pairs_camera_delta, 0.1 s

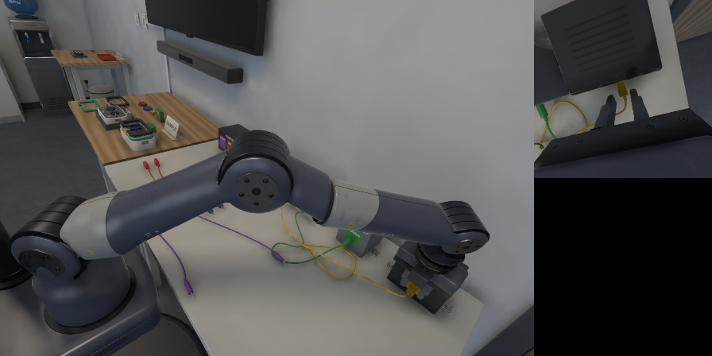R 328 242 573, 9 72 68, 64 49 -60, 28. Base. Camera 550, 10 -83 -55

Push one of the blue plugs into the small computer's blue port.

position x=-34 y=-13 z=-20 rotation rx=-0.7 ry=+2.1 rz=+1.2 grip=+4 | base forward=+0 left=+0 turn_left=+0.0
